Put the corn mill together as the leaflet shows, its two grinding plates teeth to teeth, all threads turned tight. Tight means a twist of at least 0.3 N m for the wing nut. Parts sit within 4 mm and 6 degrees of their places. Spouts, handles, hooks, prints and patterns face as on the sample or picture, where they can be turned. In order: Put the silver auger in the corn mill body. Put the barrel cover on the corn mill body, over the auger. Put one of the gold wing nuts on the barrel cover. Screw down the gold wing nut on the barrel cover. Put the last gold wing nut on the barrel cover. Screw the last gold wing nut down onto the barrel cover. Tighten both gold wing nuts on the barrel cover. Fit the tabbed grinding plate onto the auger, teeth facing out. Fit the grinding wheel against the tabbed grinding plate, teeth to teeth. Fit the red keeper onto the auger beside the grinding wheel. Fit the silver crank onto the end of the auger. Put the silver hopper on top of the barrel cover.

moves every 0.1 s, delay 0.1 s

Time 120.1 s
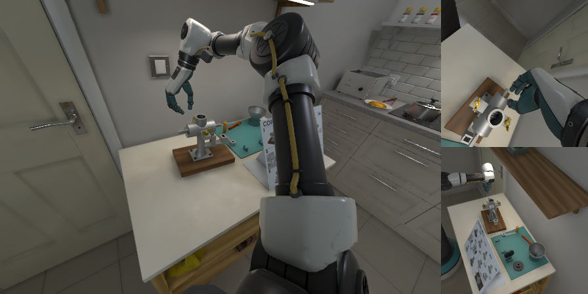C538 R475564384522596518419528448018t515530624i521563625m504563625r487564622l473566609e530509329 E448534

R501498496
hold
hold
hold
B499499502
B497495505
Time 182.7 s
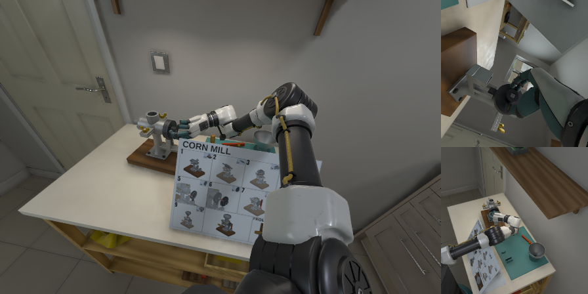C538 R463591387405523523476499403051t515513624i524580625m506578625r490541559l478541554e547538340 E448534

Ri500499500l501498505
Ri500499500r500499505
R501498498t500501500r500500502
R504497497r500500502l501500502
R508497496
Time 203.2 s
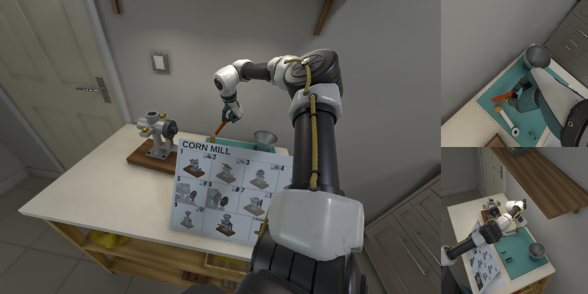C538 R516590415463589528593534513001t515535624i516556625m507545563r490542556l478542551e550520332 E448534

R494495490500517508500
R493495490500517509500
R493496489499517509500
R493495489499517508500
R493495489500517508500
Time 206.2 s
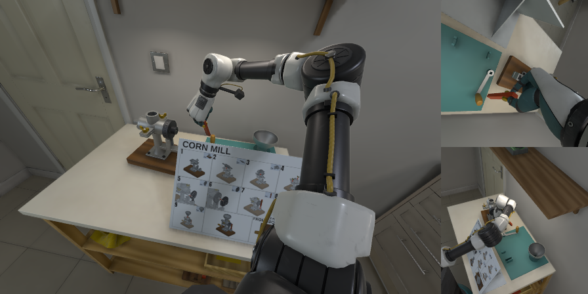C538 R490580392501579561444551435000t516535624i517557626m507545563r490543556l478542551e557517329 E448534

R491494493497517508500
R491493494497517507500
R491493494497517507500
R490493494497517508500
R490493494496517508500
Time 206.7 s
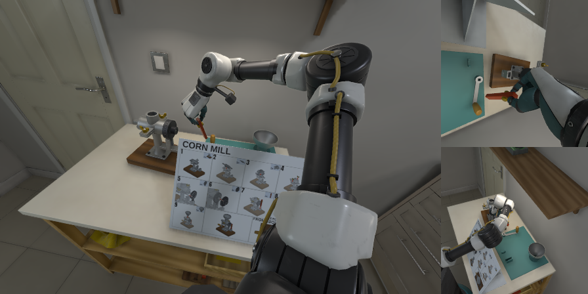C538 R485579390508584554419537455000t516536624i517557626m507545563r490543556l478542551e558516328 E448534

R491493495496516507500
R491493495496517508500
R491493495496517508500
R491493495496517508500
R490493496496516507500
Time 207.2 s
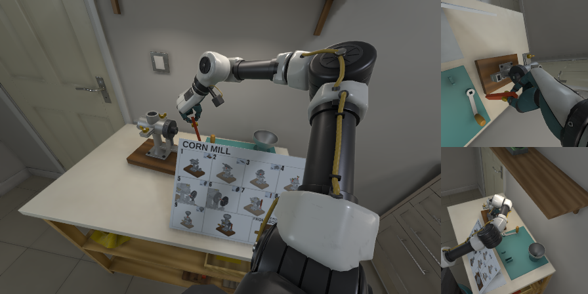C538 R480576387511589544404522481000t516536624i517557626m507545563r490543556l478542551e558515327 E448534

R490493496496516507500
R490494496496516508500
R490494496496516508500
R491494496496516508500
R491494497496516508500
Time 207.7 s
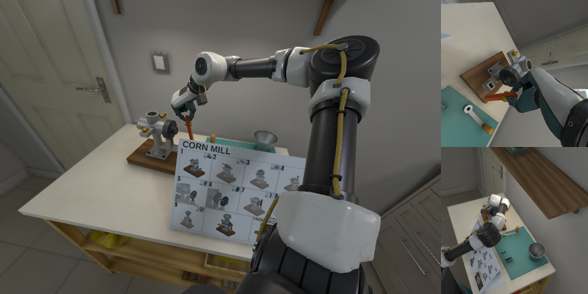C538 R474575386510594533401507510000t516536624i517557626m507545563r490543556l478542551e557513326 E448534

R491495497496514507500
R493496497496511505500
R495496498497508504500
R498496498499505502500
R500497498500502501500
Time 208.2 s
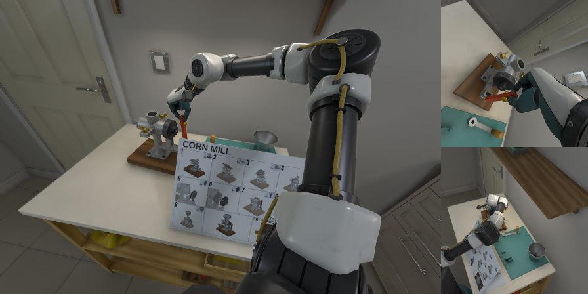C538 R471574385507596525404500528000t516536624i517557626m507545563r490543556l478542551e556512326 E448534

R500497498
Rt502516495i502482493
hold
hold
hold
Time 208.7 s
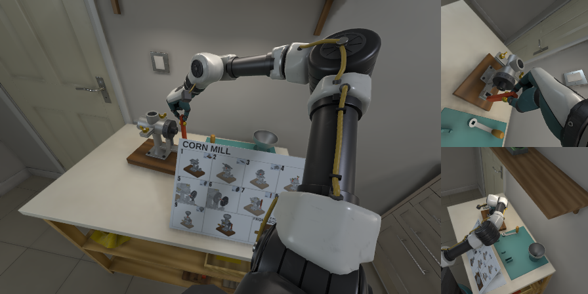C538 R471574385507597525404499528000t516536624i516557626m507545563r490543556l478542551e556512326 E448534

hold
R501498498
hold
hold
hold
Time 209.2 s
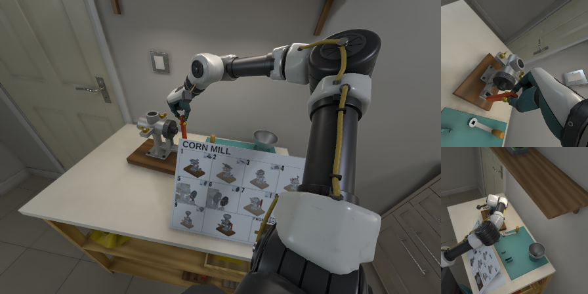C538 R471574385507596525404499528000t516536624i516557626m507545563r490543556l478542551e556512326 E448534

hold
hold
R500497499
hold
hold
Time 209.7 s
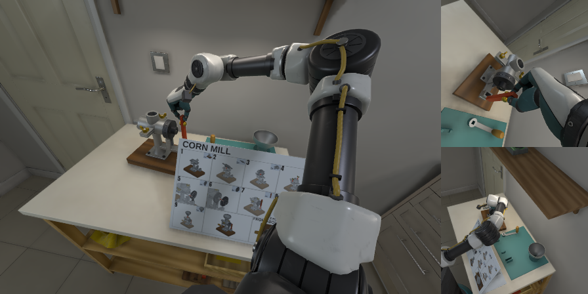C538 R471574386507597525404499528000t516536624i516557626m507545563r490543556l478542551e556512326 E448534

hold
hold
R499498498
R497499498500499500500
R496499499499498501500
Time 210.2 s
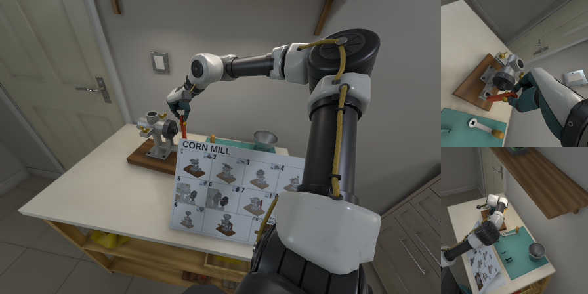C538 R470574386506597525404499528000t516536624i516557626m507545563r490543556l478542551e555512326 E448534

R496499500
R496500500499499501500
R496500499500498501500
R496500499500498501500
R498501498
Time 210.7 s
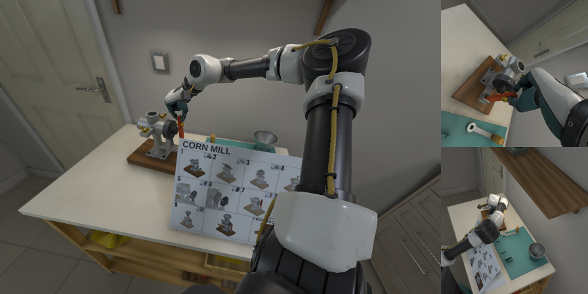C538 R468575386504597524403498525000t516536624i516557626m507545563r490543556l478542551e553512327 E448534

R499501498
R500502498
R500503498t501517494
R500503498
R500503498
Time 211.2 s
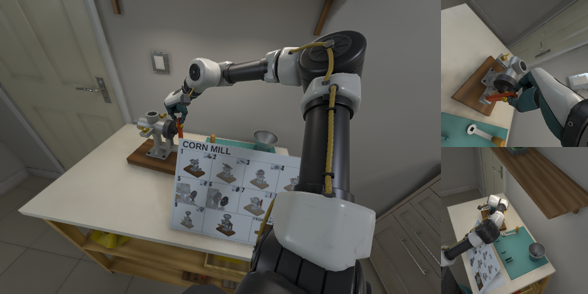C538 R467578386504597524403498525000t515536624i516557626m507545563r490543556l478542551e553513328 E448534

R500503498
R501502498
R501502498
R500502498
R500503498
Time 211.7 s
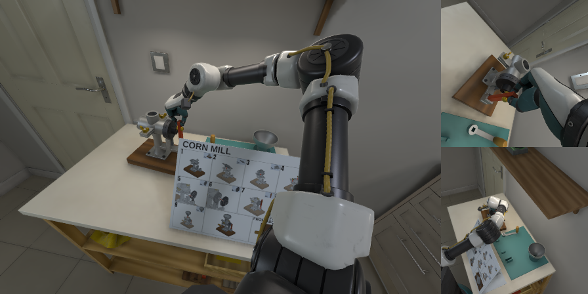C538 R468581386504597524403498525000t515536624i516557626m507545563r490543556l478542551e553514328 E448534

R500502498
R500502498
R500502498
R501502498
R501501499
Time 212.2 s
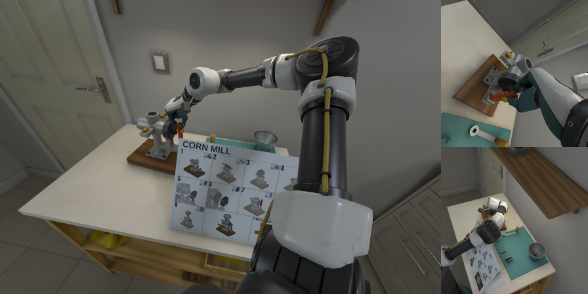C538 R468584386504597524403498525000t515536624i516557626m507545563r490543556l478542551e553515329 E448534

hold
R500499498
hold
hold
hold
R500500499t501508497i502491497
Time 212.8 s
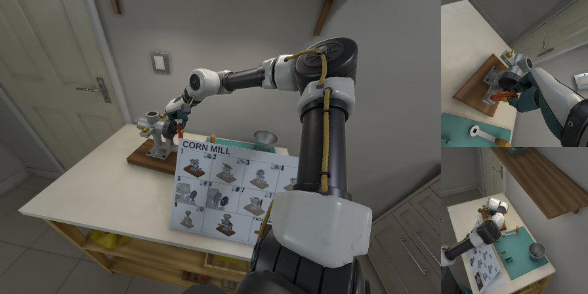C538 R467584387504597524403498525000t515536624i516557626m507545563r490543556l478542551e553515329 E448534

Rt501500500i500499500
Rt500498500i500502500
Rt500496500i499504500
R501499498t500494500i499508499m500500502r500499502l500499501
Rt500494500i499509500m500500504r500500504l500498505
Rt500497500i499509500m500500505r500499505l500499504
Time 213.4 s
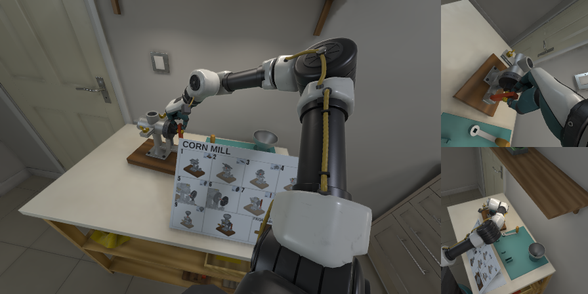C538 R468584386504597524403498525009t515529624i516561625m507545565r490542558l478540552e553515329 E448534

Rt499500500i499508500m500499507r500499503l500499503
R499497499t500501500i499508501r500497504l501499504
R499495499t500501500i499508501m500500502l501499504
R499491499m499500502r500498503l501500504
R500486498i499504501m499500502r500500502
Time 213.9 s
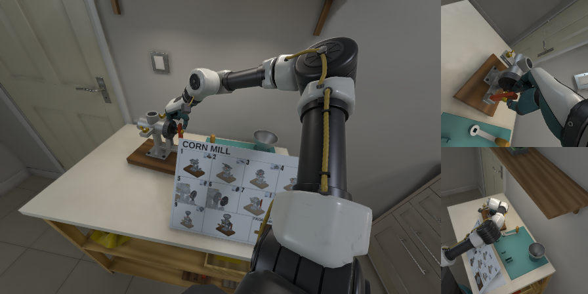C538 R467582386504597524403498525013t515529624i515569625m506544572r490539564l479539559e553515329 E448534

R500483498i499502501m500499503l500500501
R500482498i500498500m500500502r500501501
R500484498i500495500m500500501
R501489498i500495500r500500501
R501493498i500496500
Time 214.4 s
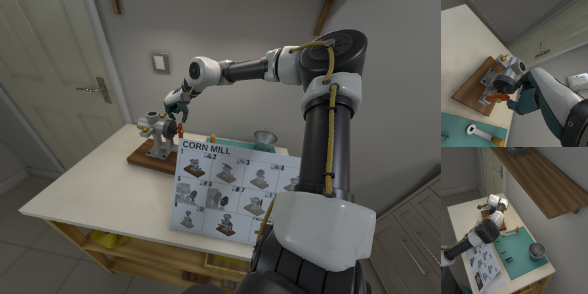C538 R468575386504597524403498525011t515529624i515566626m506543574r490540566l479539560e553512327 E448534

hold
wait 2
Rt500499500i500502500m500500501
Rt500491502i500512502m499501512
Rt500476502i503526502m498513534
Rt500465500i507534499m499543547
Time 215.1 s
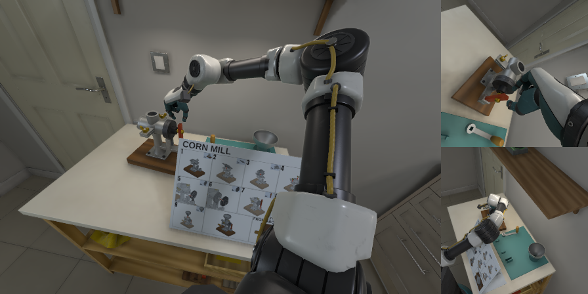C538 R468575386504597524403498525026t515520626i515578628m505544589r490540566l479539560e553512327 E448534

Rt500468497i507526497m499557537
Ri506516496m502544516
Ri503507498m502526502
hold
Rm500506500
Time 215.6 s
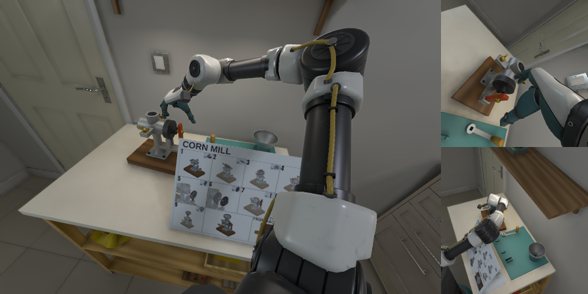C538 R468575386504597524403498525096t515488623i524606624m506604625r490540566l479539560e553512327 E448534

hold
Rm500501500
R502497498501499499500t500509501i500488501m500488500
R505494497501497497500
R510490494503493493500t500508501i500494500m500490500
R515486492505488489500t500506500i500497500
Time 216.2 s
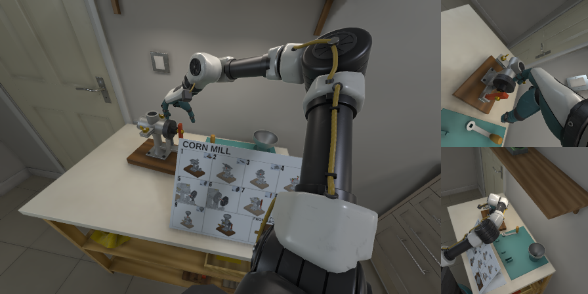C538 R470573386507596526402502519083t515497624i524595625m506595625r490540566l479539560e554511326 E448534

R520485490506483486500t500506501i500497501m500498500
R523486490507480484500t500503500i500498500m500499500
R522490490508479482500i500499500
R519497490508479482500
R516505490508479483500
